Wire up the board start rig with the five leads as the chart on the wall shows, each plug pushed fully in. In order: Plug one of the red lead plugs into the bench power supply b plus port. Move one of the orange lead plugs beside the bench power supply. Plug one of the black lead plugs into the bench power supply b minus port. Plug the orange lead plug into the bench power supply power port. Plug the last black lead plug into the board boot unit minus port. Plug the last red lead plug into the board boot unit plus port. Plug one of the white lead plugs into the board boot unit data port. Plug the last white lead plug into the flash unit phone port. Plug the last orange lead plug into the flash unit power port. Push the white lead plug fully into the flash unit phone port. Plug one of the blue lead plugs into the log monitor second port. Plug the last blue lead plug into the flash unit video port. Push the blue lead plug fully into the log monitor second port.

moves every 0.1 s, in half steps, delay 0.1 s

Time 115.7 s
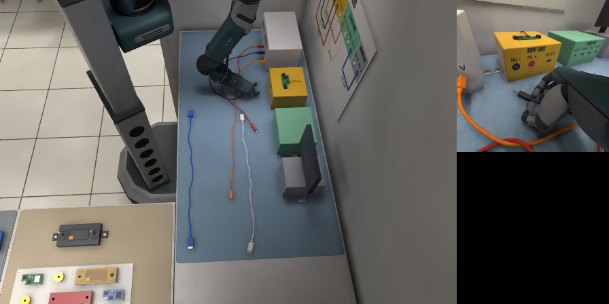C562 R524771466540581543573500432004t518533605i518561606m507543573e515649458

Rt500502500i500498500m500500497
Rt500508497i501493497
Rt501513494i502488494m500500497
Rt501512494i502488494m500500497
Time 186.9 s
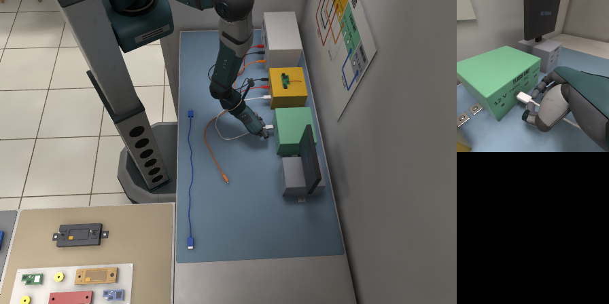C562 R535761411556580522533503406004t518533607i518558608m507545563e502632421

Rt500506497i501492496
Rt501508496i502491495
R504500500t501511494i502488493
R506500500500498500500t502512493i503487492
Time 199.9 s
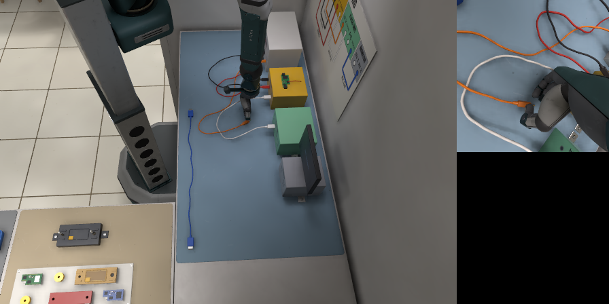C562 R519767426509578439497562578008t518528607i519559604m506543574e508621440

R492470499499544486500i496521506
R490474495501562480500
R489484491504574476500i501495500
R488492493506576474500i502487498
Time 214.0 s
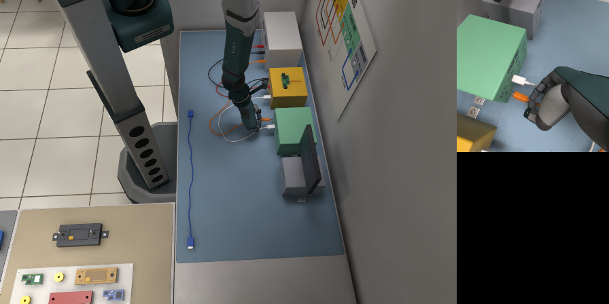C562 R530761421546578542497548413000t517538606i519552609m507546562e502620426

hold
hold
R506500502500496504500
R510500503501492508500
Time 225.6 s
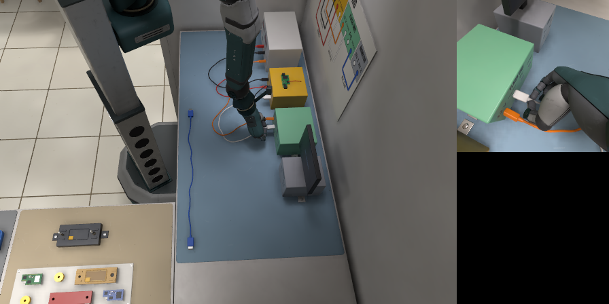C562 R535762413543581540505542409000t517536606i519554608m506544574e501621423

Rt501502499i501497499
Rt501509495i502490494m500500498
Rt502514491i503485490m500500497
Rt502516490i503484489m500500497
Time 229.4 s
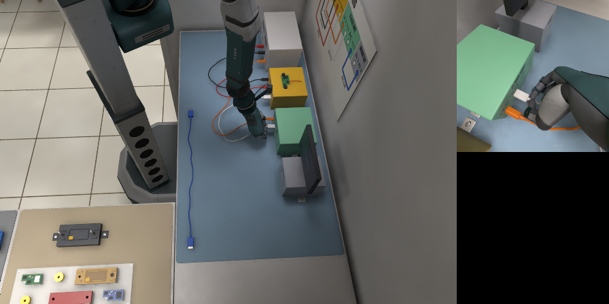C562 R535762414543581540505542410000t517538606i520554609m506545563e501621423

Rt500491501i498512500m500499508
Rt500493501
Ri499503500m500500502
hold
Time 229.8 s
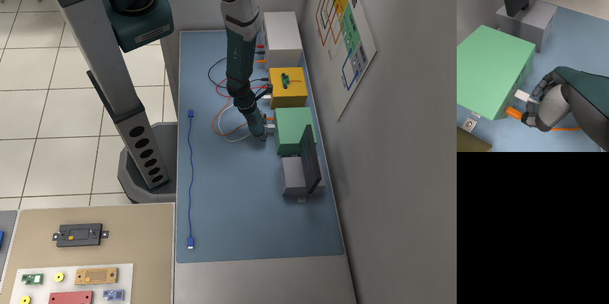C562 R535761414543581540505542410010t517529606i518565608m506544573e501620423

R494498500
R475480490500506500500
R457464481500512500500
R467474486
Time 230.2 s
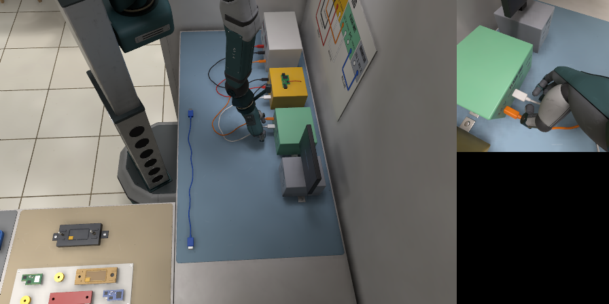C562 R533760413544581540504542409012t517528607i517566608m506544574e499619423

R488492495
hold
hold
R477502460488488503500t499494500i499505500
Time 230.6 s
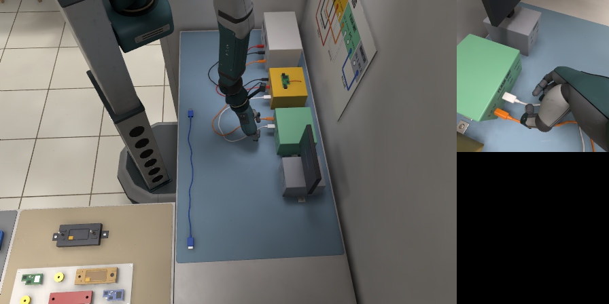C562 R529756411545581538501542409012t517528607i517566608m506544574e497615421

R453504421474476506500t499492501i499507500
R444504406469472508500
R444504406469472512500t500497500
R444504408469472514500t500500499
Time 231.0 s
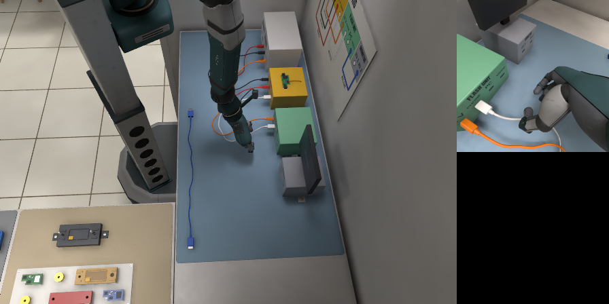C562 R520757397537588531513528405022t516521607i517572608m506544574e491616412

R444504408467472516500
R444504406467470518500
R444504406469470520500
R444504408468470522500
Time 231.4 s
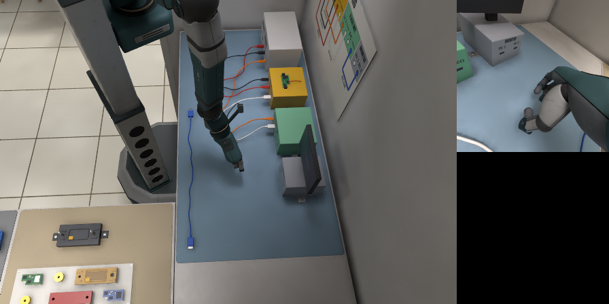C562 R508759377520597515532508405022t517521607i516573608m506544574e480618401

R442504408468470524500
R442504408468470528500
R444504408468470530500
R444504410470470530500
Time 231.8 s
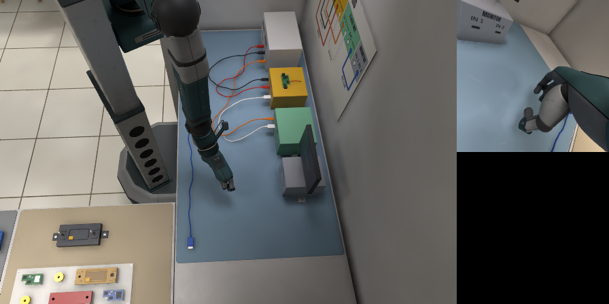C562 R495760356500600494552495415022t517521607i516573608m506544574e470621394

R444504410470470532500
R444504410470470534500
R444504410471470536500
R444504410471470538500
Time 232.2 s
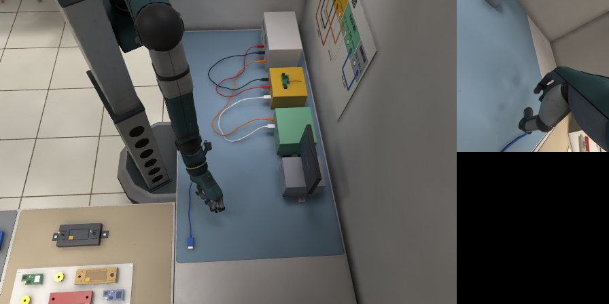C562 R483760336480593470571493430022t517521607i516573608m506544574e462626388

R444506410471470540500
R444508410473472542500
R450508416475474540500
R469506450484484525500
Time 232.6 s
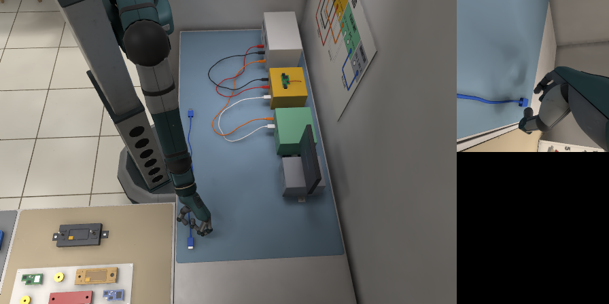C562 R470761315463576446586505449022t517521607i516573608m506544574e454634384

R489502483
hold
R500500502498500500500
hold
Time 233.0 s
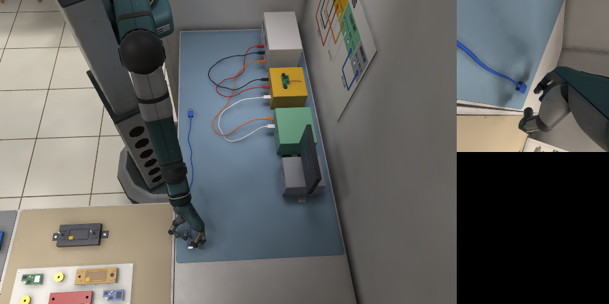C562 R466762308459568439588511454022t517521607i516573608m506544574e452638383

hold
R516516497500496502500
R528532496502494502500
R522538498
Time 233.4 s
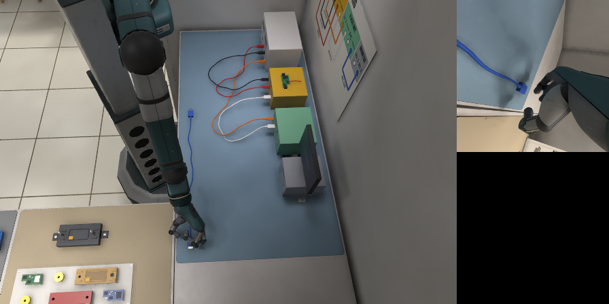C562 R467763308460567438589511455022t517521607i516573608m506544574e453640383

R510530499500498500500
R504518500
hold
hold
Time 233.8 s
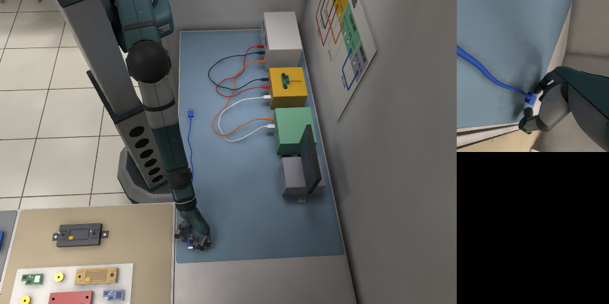C562 R470769307461567437589512457022t517521607i517572607m506544574e454647384

Rt501505500i501495500
R500504504
Ri501495500
Rt500502500i501495500
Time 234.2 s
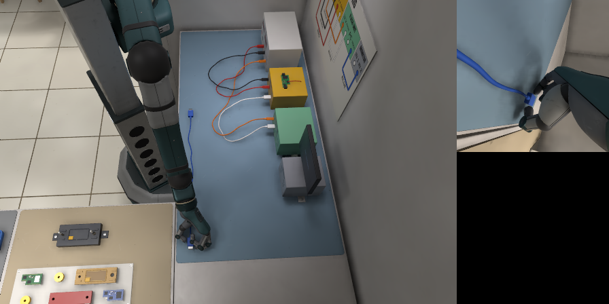C562 R470769307461567437589512457017t517524607i517570608m506544574e454647384

Rt500502500i501495500
Rt500502500i501495500
Rt500503500i500495500
Ri501495500
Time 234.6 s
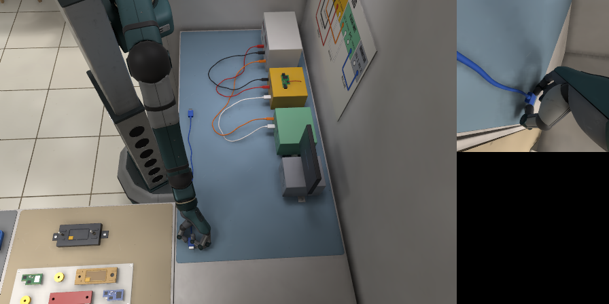C562 R471769307461567437590512457013t517527607i517567608m506544574e454647384

Rt500499499i500498499
Rt500503498i501495497m500500498
Rt501507497i502491496m500500497
Rt501508497i502490496m500500497
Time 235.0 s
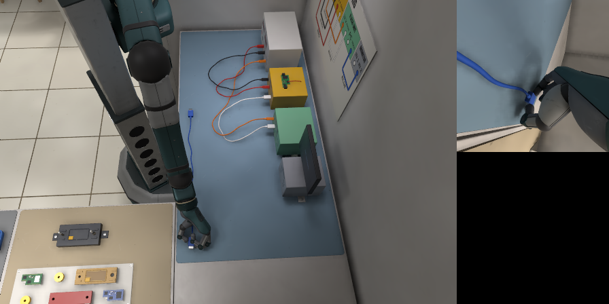C562 R471769307461567437590512457011t517528606i517565608m506544573e454647384

Rt501508498i502491497m500500497
Rt501507498m500500497
Ri501491497m500500497
Rt500508497i501490496m500500497
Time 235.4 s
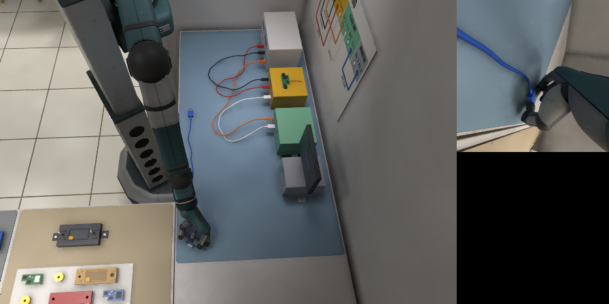C562 R471769307461567437590512457006t518532605i518563607m506544569e454647384

Rm500500497
R502502500502498504500
R534498494511486515500t501508497m500500497
R571494491518472527500
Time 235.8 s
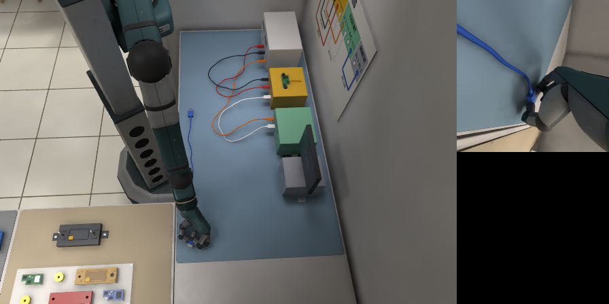C562 R471769308461567437590513458006t517532606i518562608m506544566e454646384

R579492495518460535500t501507497i502491496m500501498
R570492503513456539500t501506497i502492496
R563494512517454537500t501507497i502491496m500501499
R563496520524456536500t501508496i502491495
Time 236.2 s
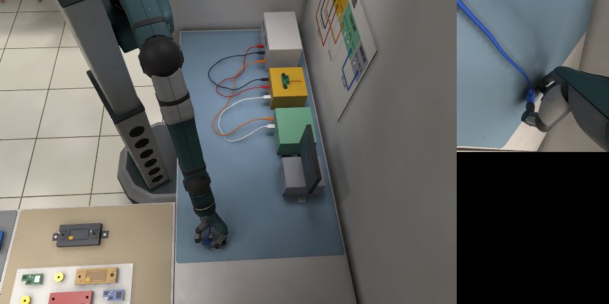C562 R486767306462565435591538485007t518532606i518562608m506545563e462645386

R562500528530458534500t500509496i501490494
R558502536536462535500
R553502544534458532500i502490495
R551504550528452530500
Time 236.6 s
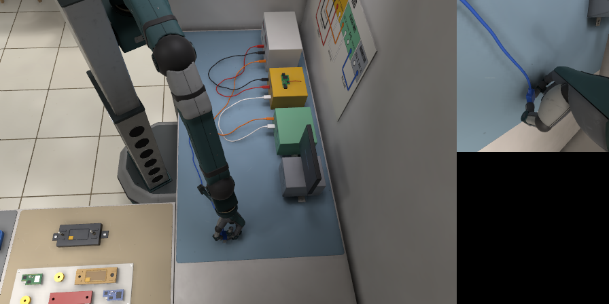C562 R499766312465570438577559523007t518531606i518562608m506545563e469648390

R548506555524448526500
R546506559520446523500
R545506569519446519500
R549508578517448517500
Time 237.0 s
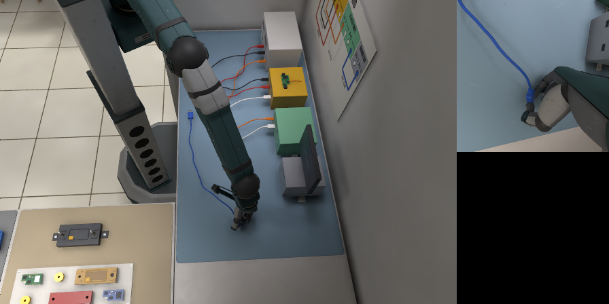C562 R511766323474575439548565559007t518531606i518561609m506545563e476653394

R555508582517454515500
R556508584515462513500
R555510578511466511500
R552510568509470509500
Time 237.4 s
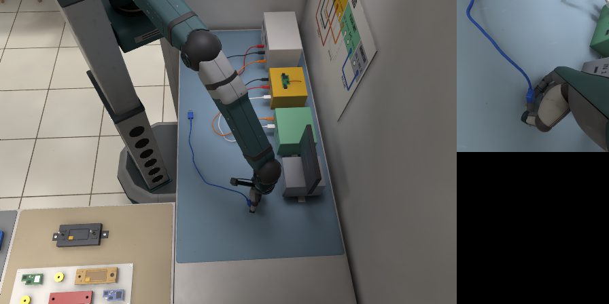C562 R523766340487580442517560578007t518531606i518561609m506545563e484653400

R542510553506474504500
R533512540502478502500
R518512523500488500500
hold
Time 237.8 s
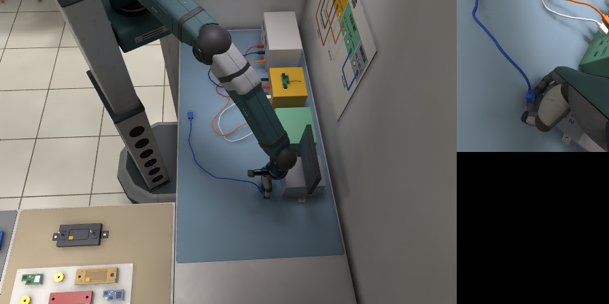C562 R533767351496583444497556583007t518531607i518561609m506545563e490654406

hold
Rt500507497i501493496
Rt500503499i500498499
Rt500499500i500501500
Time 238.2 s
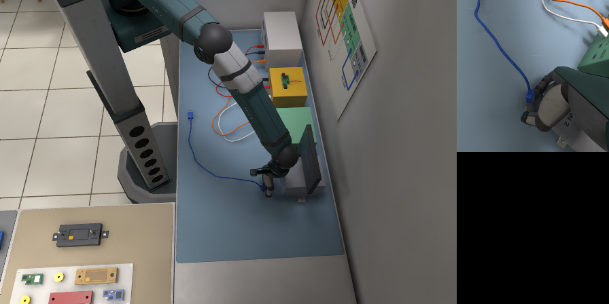C562 R533767352497583444496556583007t518531607i518560609m506545563e490653406

Rt500497500i500504500
Rt499495500i499506500
Rt498493499i498513500m500499505
Rt498493499i497515500m500498507
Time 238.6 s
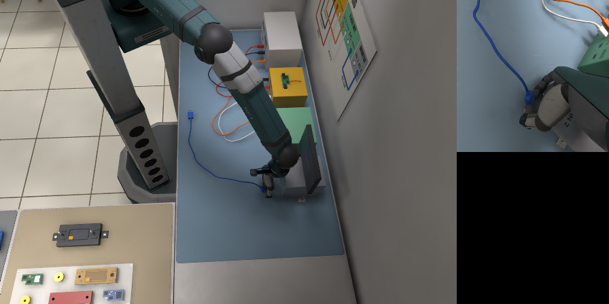C562 R533767352497583444496556583011t518526607i519559606m506545563e490654406

Rt499496499i497516501m500498507
Rt500501500i497516503m500500506
Ri497516503m500500505
R498506506498506500500t500503500i497516504
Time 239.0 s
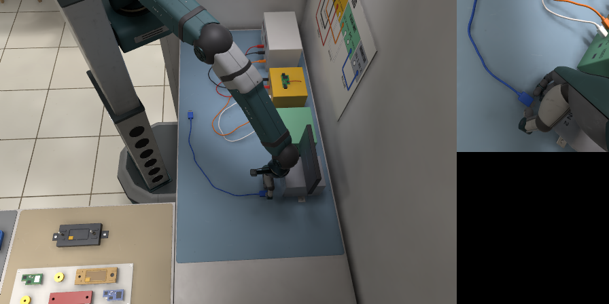C562 R533767352497583444496556583017t517522606i518565605m506543572e490654406

R492486505494526496500i497516504
R484466505489550491500
R476462500485568485500i499506502
R470470498485578481500i501493500
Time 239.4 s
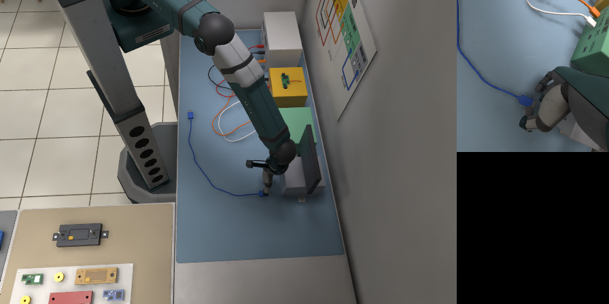C562 R531762352486580442519560578023t517524606i515581609m506543574e491645406

R470480500487582479500i501490499
R472482500490582477500i501491498
R472484500494582476500
R472486500496582474500
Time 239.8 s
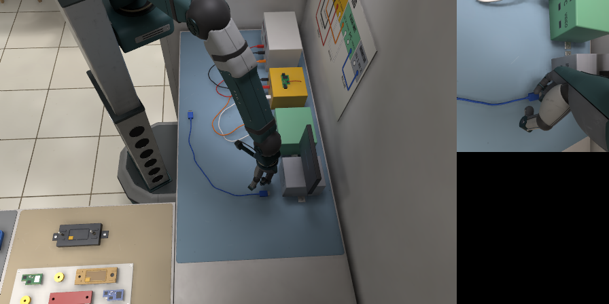C562 R523757353464579450568559544018t516524606i517571608m506543574e488631404

R474488500496580472500i500499500
R476490500498580470500
R480492503500578468500
R482496503500578464500
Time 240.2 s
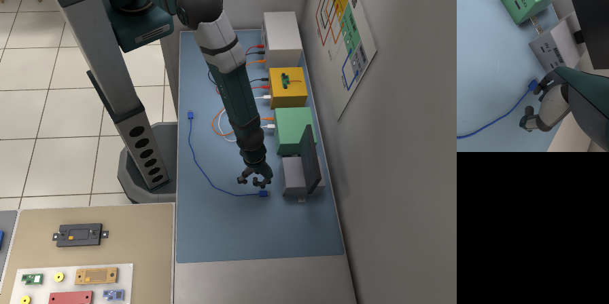C562 R518755354459587473591541493017t516524606i517570607m506543574e484623402

R486500503503576462500
R492504505505574458500
R498508506505574456500
R502514506507572452500
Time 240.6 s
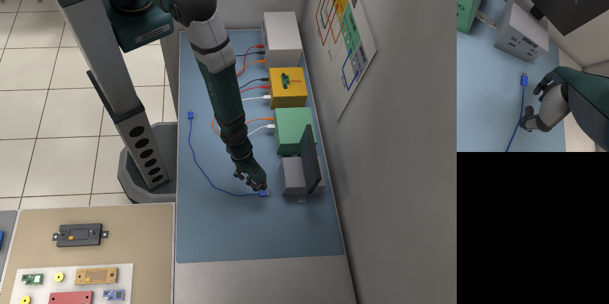C562 R516756355477597495580515442017t516524606i517570607m506543574e480619401

R510520507509568451500
R515526509512566447500
R519528509512564445500
R517526509514556445500
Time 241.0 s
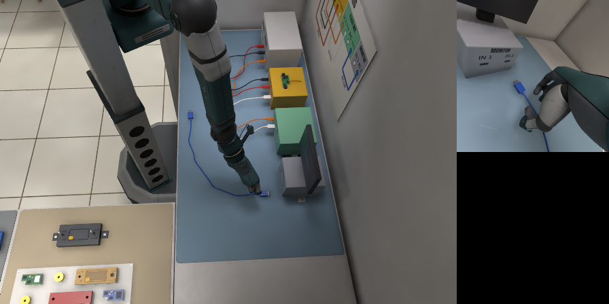C562 R520760357516599504543497410017t516524606i517570607m506543574e480624399

R512516507508534464500
R504506502
hold
R498500500500500500500
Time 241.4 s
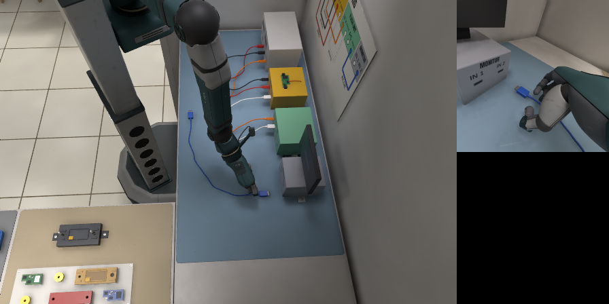C562 R523763358538593503522494403017t516524606i517570607m506543574e482631399

R500502498
R509508487t500502499i500498499m500500499
R516514473t501500500i500500501m500501500
R518516467500502500500t500502500i500498500
R516516469t501504499i501496499m500500497
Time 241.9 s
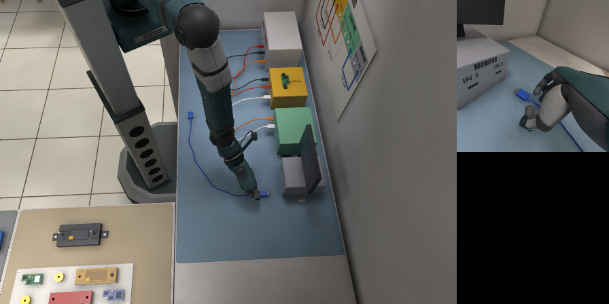C562 R525765354537593503522495403016t517525606i517569608m506544574e482634398

R509518483t500501500i500499500m500500501
R502520494t500499500m500500501
R500520500t500498501
R500516498i500501500
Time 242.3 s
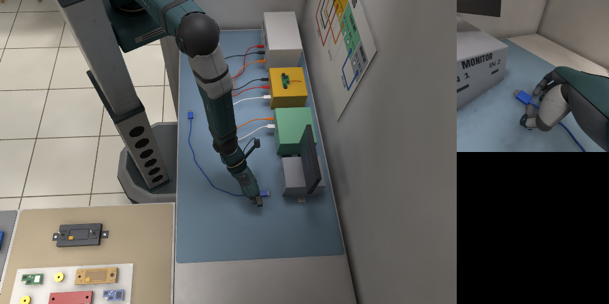C562 R527769351538593503521495402014t517526606i517568608m506544574e482639398

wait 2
R500502500
hold
Rt500505500i501495500
hold
Ri500495500
